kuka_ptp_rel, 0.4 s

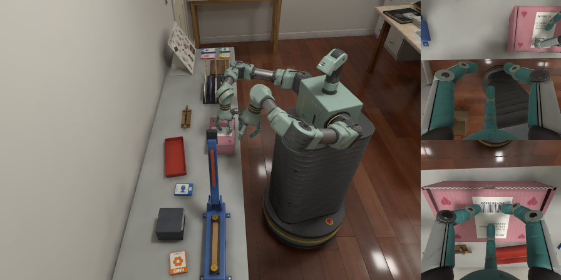R joints 94 39 -87 105 -125 116 163, 489 -187 97, 0 0 -100, 73 68 0, 44, tips 0 -30 147, 26 15 147, -26 15 147. L joints 119 21 -93 110 -108 100 -18, 453 25 234, 27 -8 -96, 22 -97 14, 55, tips 0 35 146, 31 -18 147, -30 -18 147. Torso joints 262. Base. Camera 785 979 1175, -12 -71 -69, -97 23 -7

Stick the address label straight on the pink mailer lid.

R: PTP_REL {A1 -0.93, A2 0.08, A3 -0.02, A4 0.48, A5 -0.47, A6 -0.60, A7 0.67}
L: PTP_REL {A1 -0.05, A2 -0.01, A3 -0.04, A4 -0.11, A5 -0.01, A6 -0.02, A7 -0.10}
L: GRIP(54.4)
